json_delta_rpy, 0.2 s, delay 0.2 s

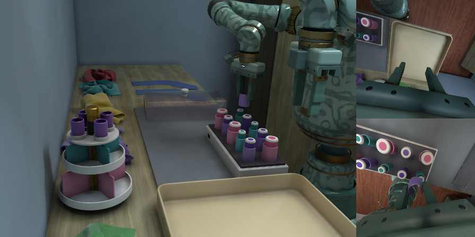R 354 -71 963, 0 0 -100, 42 -91 0, 35. L 461 413 1100, 1 1 -100, 5 100 1, 53. Base. Camera 908 1020 1331, -26 -90 -36, -96 26 4

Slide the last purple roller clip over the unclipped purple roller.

{"right": {"position": {"x": 1.4, "y": 16.1, "z": -4.8}, "rotation": {"roll": 0.0, "pitch": -0.1, "yaw": -9.3}, "grip": 0.22}}
